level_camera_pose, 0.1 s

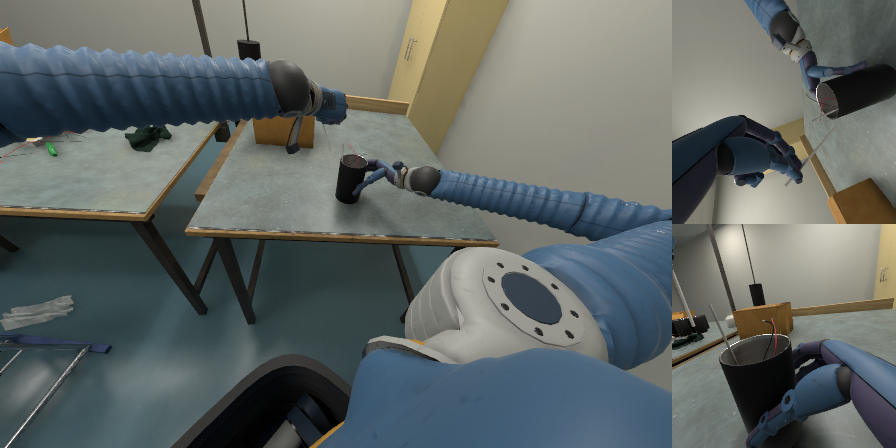R 117 434 655, -82 57 5, -5 -15 99, 92, tips 15 -15 141, 23 94 142, 6 90 142, -11 85 137. L -8 232 641, -15 49 86, -97 7 -21, 0, tips 15 -33 144, 24 -45 142, 7 -44 142, -9 -33 66. Camera 504, 8 70 71, 99 -12 0
R529609414418557505495485599092t500500500i500500500m500500500r500500500 L498558410485549586403507479000t500500500i500500500m500500500r500500500

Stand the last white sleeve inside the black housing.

R529608414418557505495485599077t500504501i500496500m500499500 L502556408490539591401501489000t501498500m500502499
